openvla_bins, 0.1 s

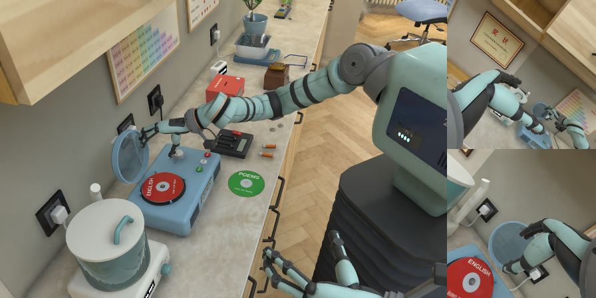R -173 -1 925, -45 68 58, -89 -36 -27, 65, tips 13 3 105, 17 79 106, 4 82 105. L 108 133 478, -30 -56 77, 95 -20 22, 81, tips 13 10 103, 18 -89 104, 3 -89 105. Camera 812, -1 -77 -64

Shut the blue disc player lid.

113 119 129 128 128 132 218 128 120 127 128 132 127 128 129 127 128 128 128 128 128 128 255 128 128 128 128 128 128 128 128 128
